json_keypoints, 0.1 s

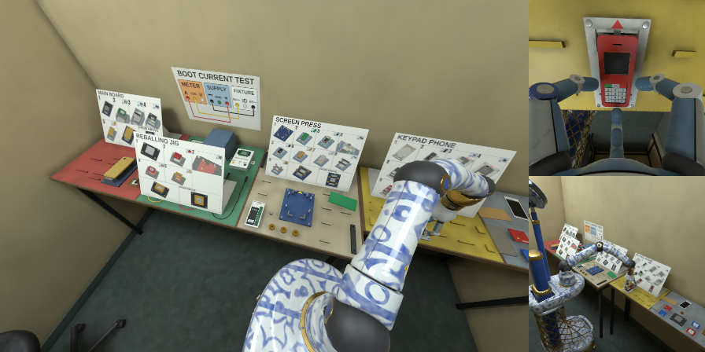R 501 -364 35, 0 0 -100, -47 -88 0, 57, tips 0 -37 138, 32 19 139, -31 18 138. Base. Camera 14 171 727, 62 17 -77, 27 -96 0
{"arm": {"points": [501.5, -364.4, 155.4, 519.5, -330.1, 35.5, 483.0, -398.0, 35.4], "thumb": [0.0, -36.5, 137.6], "index": [31.9, 18.8, 138.6], "middle": [-31.2, 18.0, 138.1]}, "base": [0.0, 0.0, 0.000]}

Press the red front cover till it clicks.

{"arm": {"points": [501.9, -364.4, 155.8, 519.8, -329.9, 35.9, 483.1, -398.2, 35.8], "thumb": [0.0, -36.6, 137.6], "index": [32.6, 19.2, 139.0], "middle": [-31.0, 17.7, 138.1]}, "base": [0.0, 0.1, 0.000]}
